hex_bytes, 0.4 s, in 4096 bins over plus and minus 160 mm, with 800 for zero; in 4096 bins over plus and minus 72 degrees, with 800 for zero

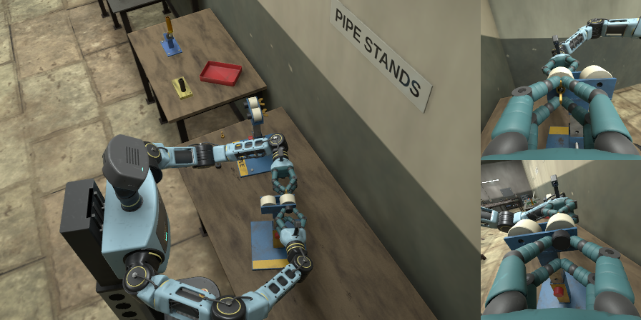R 53 1333 841, -9 17 98, 98 17 6, 22, tips 18 -18 130, 19 20 131, -19 5 126, -19 -5 126. L 50 1316 929, 7 0 -100, -100 4 -7, 0, tips 18 6 130, 19 -7 130, -19 -7 130, -19 7 130. Base. Camera 2375, -6 77 63, 100 8 0

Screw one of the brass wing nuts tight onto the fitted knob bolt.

7F88017FA800800800E1D8086AB8AD7F3A0795A8009358D88006D98CE7FD7F7800800800800FFF800800800800800800800800800800800800800800800
